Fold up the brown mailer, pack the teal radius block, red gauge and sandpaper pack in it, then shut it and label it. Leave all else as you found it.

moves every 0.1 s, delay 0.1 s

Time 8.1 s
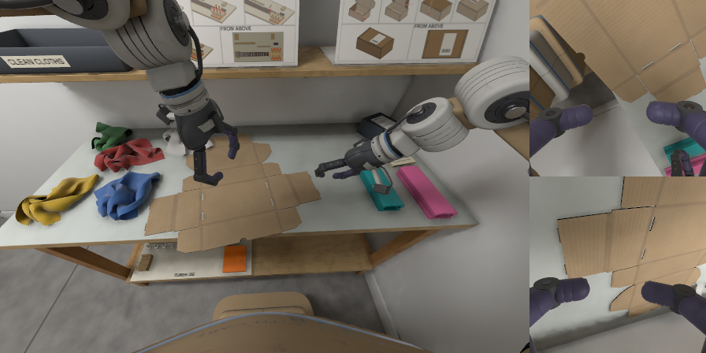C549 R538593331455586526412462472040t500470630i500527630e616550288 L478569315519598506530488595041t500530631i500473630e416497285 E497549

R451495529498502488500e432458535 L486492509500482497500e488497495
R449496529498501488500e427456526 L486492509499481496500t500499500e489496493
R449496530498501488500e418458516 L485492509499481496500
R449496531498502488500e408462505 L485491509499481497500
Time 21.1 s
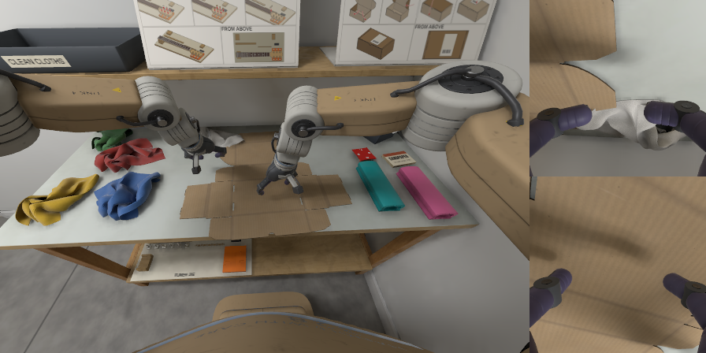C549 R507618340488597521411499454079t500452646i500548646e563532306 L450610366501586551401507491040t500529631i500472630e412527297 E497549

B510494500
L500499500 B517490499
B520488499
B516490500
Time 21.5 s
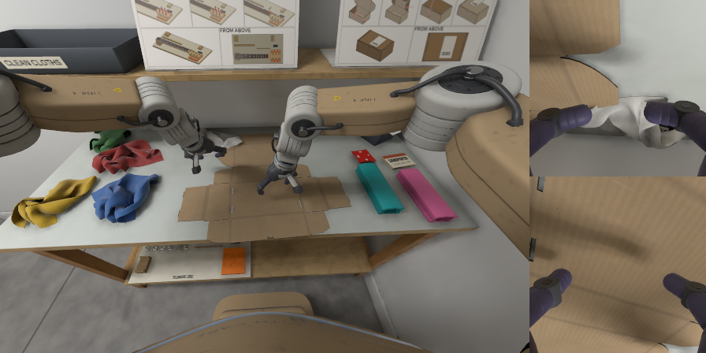C549 R508618340488597521411499453079t500452646i500548646e563532307 L450610367502586551401507491040t500529631i500472630e413527298 E497549

hold
hold
hold
hold
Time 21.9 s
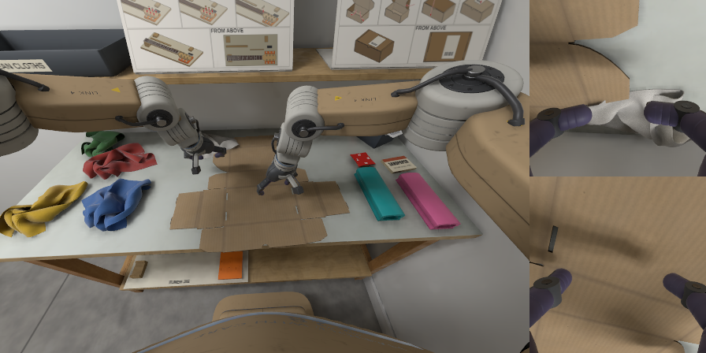C549 R507618339488597521412499453079t500452646i500548646e563532306 L450610366501586551401507491040t500529631i500472630e412526296 E497549

hold
hold
hold
hold
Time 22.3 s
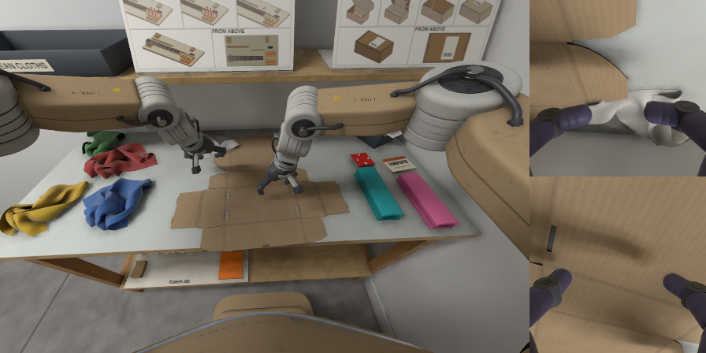C549 R507618340488597521411499454079t500452646i500548646e563532306 L450610366501586550401507491040t500529631i500472630e412527297 E497549

hold
hold
Li500499501
Lt500507507i500492508
Lt500521515i500477516
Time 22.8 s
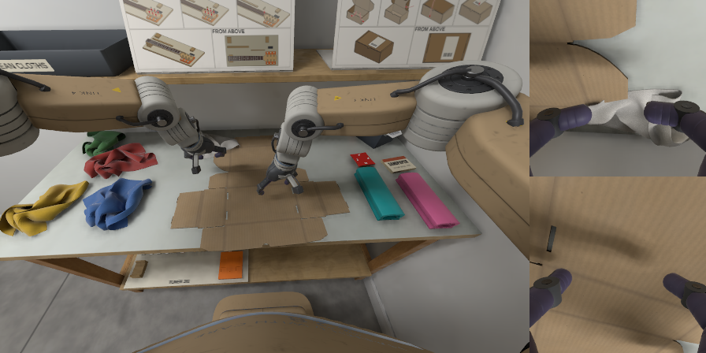C549 R507618340488597521411499454079t500452646i500548646e563532306 L450610366501586551401507491041t500529631i500471631e412527297 E497549

Lt500536515i500466515
Lt500536507i500465507
hold
Lt500510499i500489499
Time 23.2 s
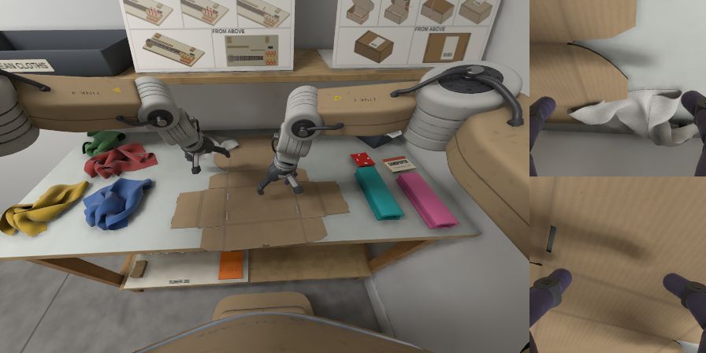C549 R507618340488597521411499454079t500452646i500548646e563532306 L450610366502586551401507491120t500568647i500432647e412527297 E497549

hold
hold
R496502491500498500500 L486496510508500503500t500492500i500509500
R493507484500496500500 L472493522515499505500t500488500i500512500
R493512485500496500500 L464492528519499506500t500489499i500511499
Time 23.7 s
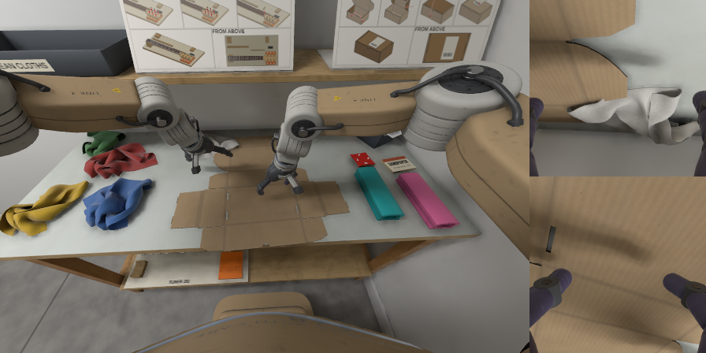C549 R507619339488597521412499453079t500452646i500548646e562532306 L448609368500584554401506492126t500572647i500428647e411527297 E497549

R496515491 L466492527518499506500t500492499i500510499
R499513496 L478495517512499504500t500494500i500511500
R500510498 Lt500495500i500512500
Lt500494500i500513500
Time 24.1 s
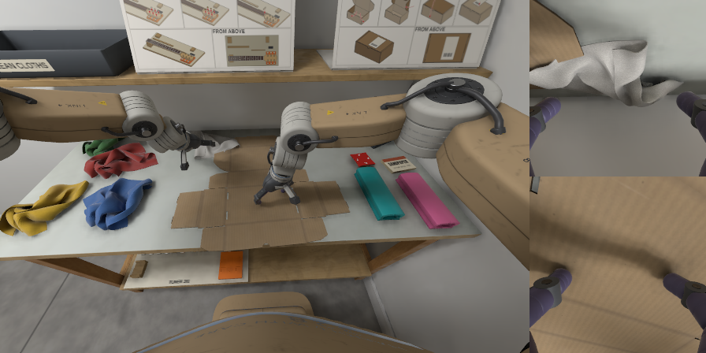C549 R505624335487597520414499450079t500452646i500548646e562536307 L435607379494570571400500491098t500558646i500444646e405530295 E497549

R502506499 Lt500493500i500505500
Ri500501501 Lt500493500i500505500
Lt500492500i500503500
Lt500502500i500504500
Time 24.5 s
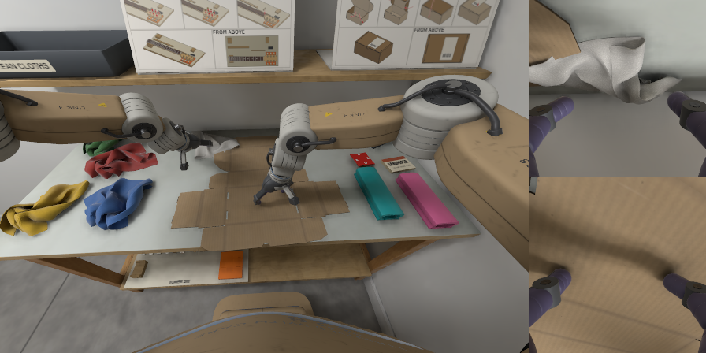C549 R505625336487597521414500450080t500452646i500548646e561536307 L435607380493570572400500490080t500550646i500454646e405530296 E497549

Lt500495500i500516499
L501498500t500498500i500501500
Rt500500501 L502498500t500496500
Lt500498500
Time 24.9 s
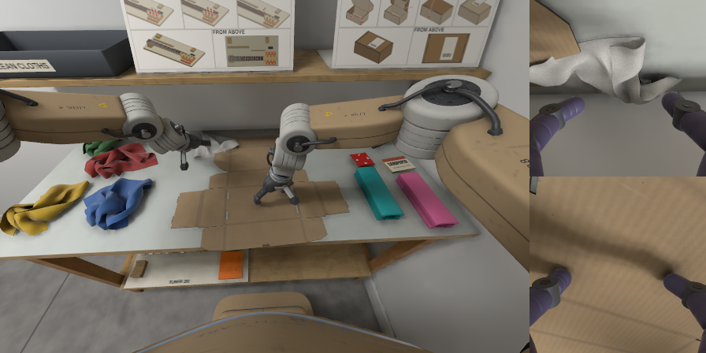C549 R505624336487597521414500450080t500452646i500548646e561536307 L435607380493570572400500490065t500546646i500464646e405530296 E497549

Ri500500501
Rt500499501
Ri500500502
L499503507t500502500i500497500
L497512520501500500500
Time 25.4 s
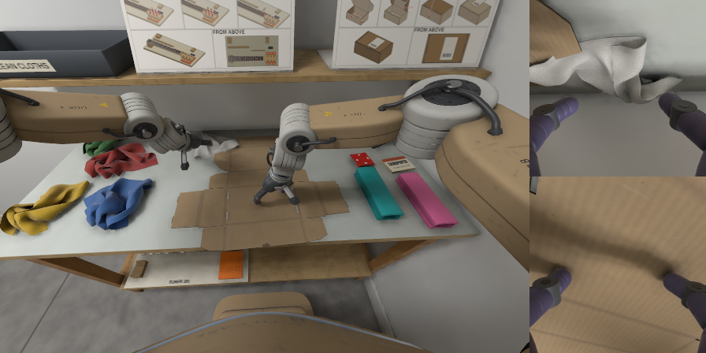C549 R505624336488597521414500450080t500452646i500548646e561536307 L435607380493570572400500490070t500544646i500458646e405530296 E497549

Ri500501501 L496520529
L496522532502501501500
L496523528
L497526522
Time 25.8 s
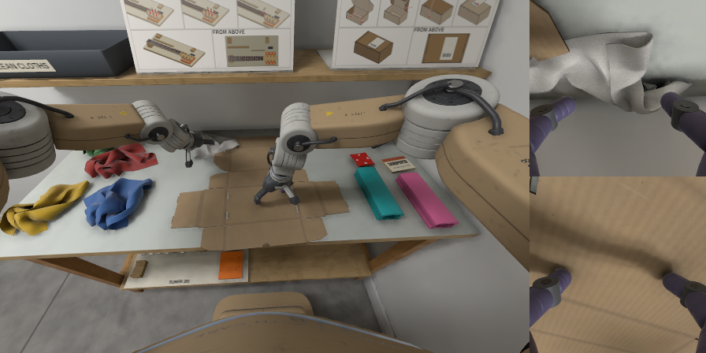C549 R505624336487597521414499450079t500452646i500548647e561536307 L433614390493569572400500491074t500546646i500455646e412539299 E497549

L499523514
L500518508
Ri500502500 L500511504
hold
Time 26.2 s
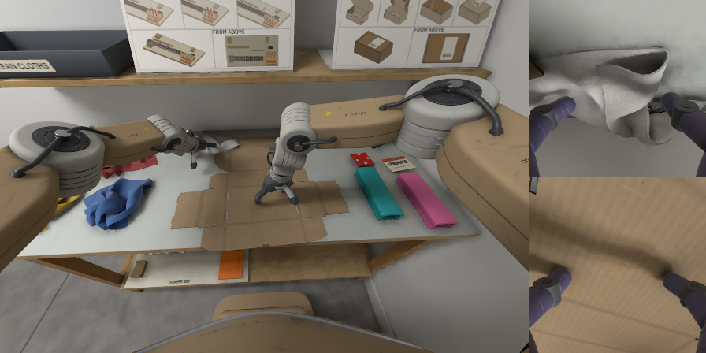C549 R505624336487597521414499450079t500452646i500548647e561536307 L432624398494569572400500491074t500546646i500455646e421550299 E497549

hold
hold
Lt500495500i500505500
hold
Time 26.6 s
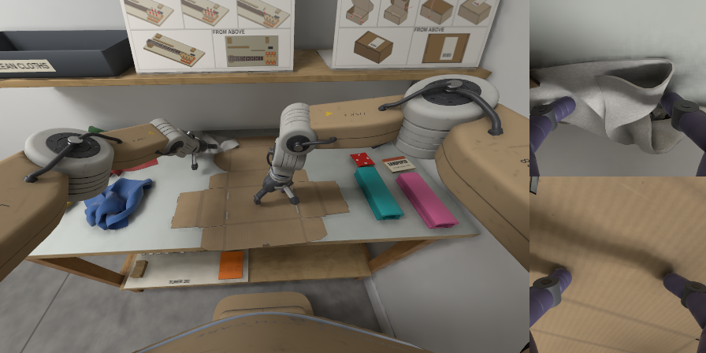C549 R505624336487597521414500450079t500452646i500548647e561536307 L432626398493568573400500491074t500545646i500455646e422552299 E497549

Li500505500
Lt500495500i500505500
Lt500495500i500505500
Lt500495500i500505500
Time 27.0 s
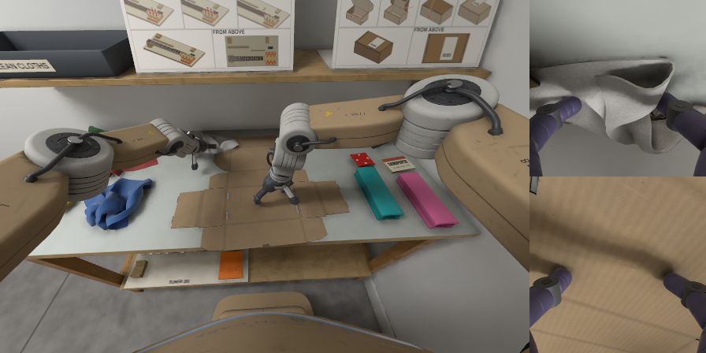C549 R505624336487597521414500450079t500452646i500548647e561536307 L432626398493568573400500491061t500539646i500461646e422552299 E497549

Lt500495500i500505500
Rt500498500 Lt500495500i500505500
Lt500495500i500505500
Lt500495500i500505500
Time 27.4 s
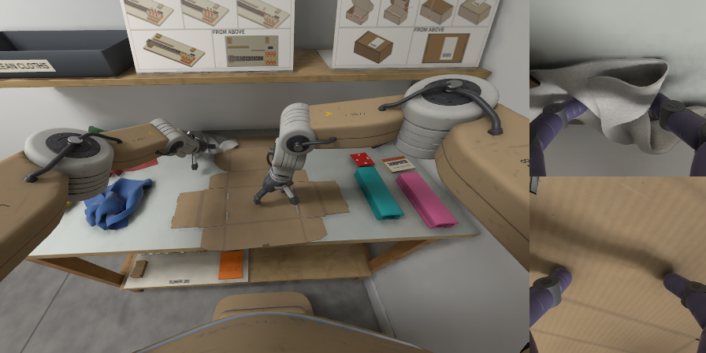C549 R505624336487597521414500450080t500452646i500548647e561536307 L432626398493568573400500491049t500533646i500467647e422552299 E497549

Lt500494500i500505500
Lt500494500i500505500
Lt500494500i500505500
Lt500494500i500505500
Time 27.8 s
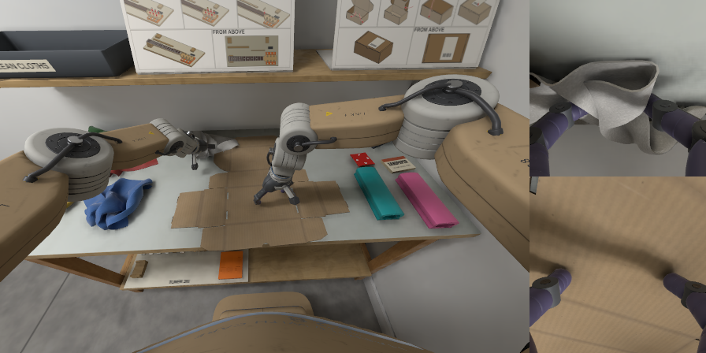C549 R505624336487597521414499450080t500452646i500548646e561536307 L432626398493568573400500491037t500525646i500472647e422552299 E497549

Lt500494500i500505500
Lt500494500i500505500
Lt500494500i500505500
Rt500498501 Lt500494500i500506500
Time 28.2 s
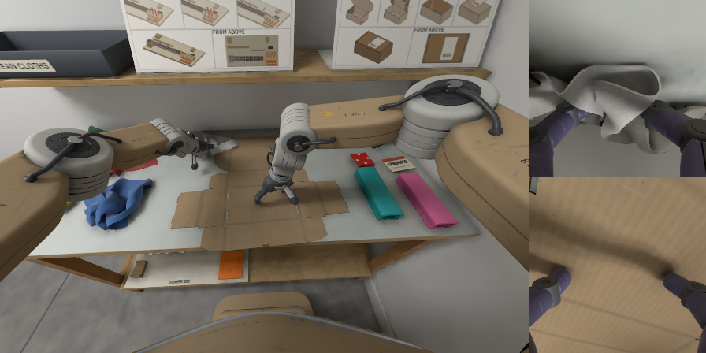C549 R505624336487597521414499450080t500452646i500548646e561536307 L432626398493568573400500491025t500518647i500477647e422552299 E497549

Ri500502501 Lt500494500i500506500
Lt500494500i500506500
Lt500494499i500506499
Lt500494499i500507499
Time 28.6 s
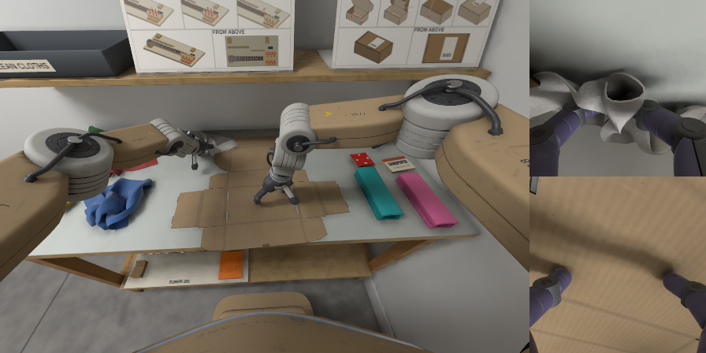C549 R505624336487597521414500450079t500452646i500548647e561536307 L432626398493568573400500491012t500511647i500482647e422552299 E497549

Ri500503500 Lt500494499i500506499
Lt500495500i500506500
Lt500495500i500505500
Lt500495500i500506500
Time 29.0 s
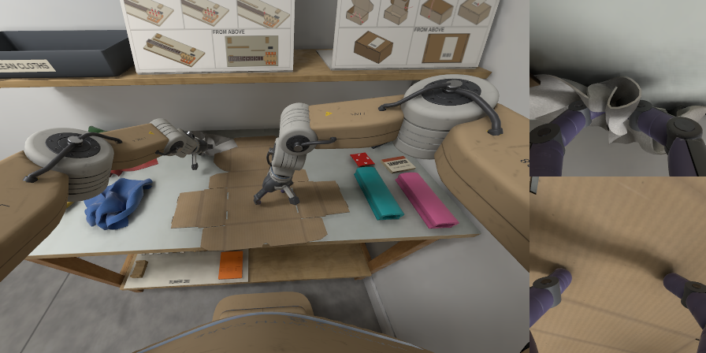C549 R505624336488597521414500450080t500452646i500548646e561536307 L432626398493568573400500491002t500506646i500487647e422552299 E497549

Li500507499
Lt500495498i500508497
Lt500489495i500515494
Lt500485492i500521490
Rt500497500 Lt500489495i500516494
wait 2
Ri500503501
Li500517493
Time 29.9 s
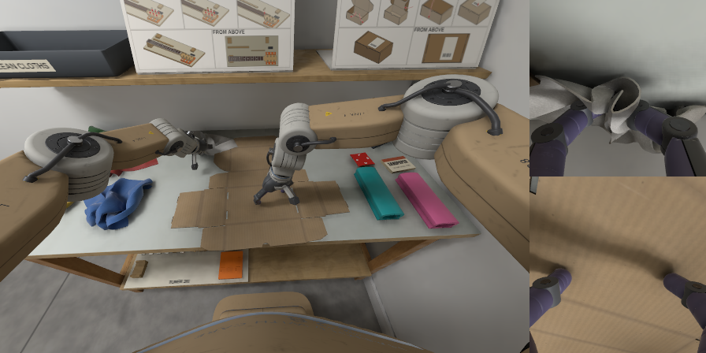C549 R505624336487597521414500450080t500452646i500548646e561536307 L432625398493568573400500491000t500505647i500488648e422552299 E497549

Lt500487493i500519491
Lt500489495i500516494
L496498497
L488496495
L481495494t500488494i500518492
L479495494498499500500t500489495i500516493
